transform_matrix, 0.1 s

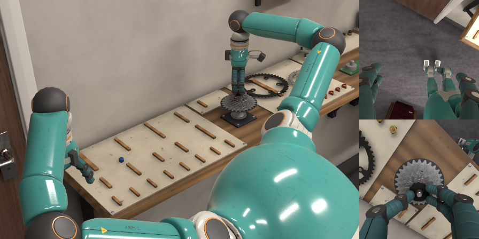R 377 -577 962, 0 1 -100, -35 94 0, 19, tips 0 -17 146, 12 19 147, -12 19 147. L 399 253 1105, 0 0 -100, 0 -100 0, 126, tips 0 75 145, 12 -74 147, -12 -74 147. Base. Camera -331 964 1913, 44 -72 -53, -87 -50 -5
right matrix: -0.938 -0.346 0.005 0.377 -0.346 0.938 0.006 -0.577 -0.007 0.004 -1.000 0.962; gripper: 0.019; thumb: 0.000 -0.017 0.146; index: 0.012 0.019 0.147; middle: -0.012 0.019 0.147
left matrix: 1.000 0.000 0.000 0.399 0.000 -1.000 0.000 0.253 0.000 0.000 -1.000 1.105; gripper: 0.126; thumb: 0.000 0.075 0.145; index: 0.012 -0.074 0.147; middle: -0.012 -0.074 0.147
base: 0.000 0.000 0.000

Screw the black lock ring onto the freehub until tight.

right matrix: -0.939 -0.345 0.003 0.377 -0.345 0.939 0.008 -0.577 -0.006 0.006 -1.000 0.954; gripper: 0.004; thumb: 0.000 0.008 0.132; index: 0.012 -0.002 0.138; middle: -0.012 -0.002 0.138
left matrix: 1.000 0.000 0.000 0.399 0.000 -1.000 0.000 0.252 0.000 0.000 -1.000 1.105
